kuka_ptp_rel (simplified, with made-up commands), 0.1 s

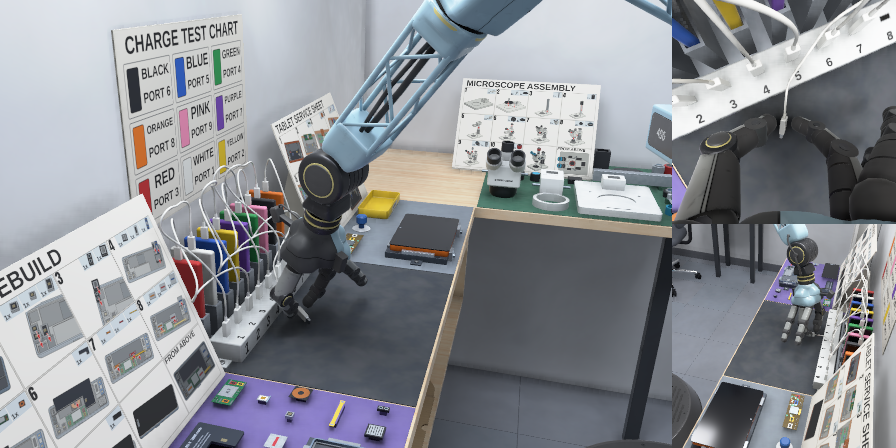R joints -39 67 -40 99 55 21 100, 776 50 38, 22 -25 -94, -62 -78 6, 20, tips 0 -22 176, 30 124 157, 0 20 178, -30 125 157. Torso joints 596. Base. Camera 640 1054 574, 7 -93 -36, -100 -8 1

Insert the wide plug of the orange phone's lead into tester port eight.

PTP_REL {A1 -0.11, A2 -0.29, A3 -0.35, A4 0.04, A5 -0.23, A6 0.36, A7 0.08}
GRIP(19.8)
